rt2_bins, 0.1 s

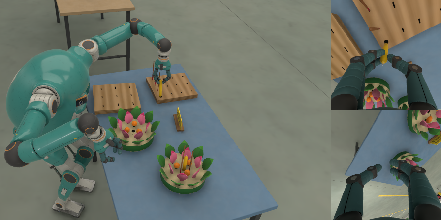R 462 -402 1011, 27 30 -91, 22 90 37, 17, tips 0 -18 146, 12 16 146, -12 17 146. L 499 290 906, 0 1 -100, 100 0 0, 5, tips 0 11 145, 12 -10 146, -12 -14 147. Base. Camera 783 -1255 2024, -12 75 -65, 97 22 8

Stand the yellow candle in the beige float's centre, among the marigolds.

0 128 128 128 128 128 128 220 128 128 128 128 128 128 128 128 128 124 111 136 128 128 123 255 128 128 128 128 128 128 128 128 128 128 128 128
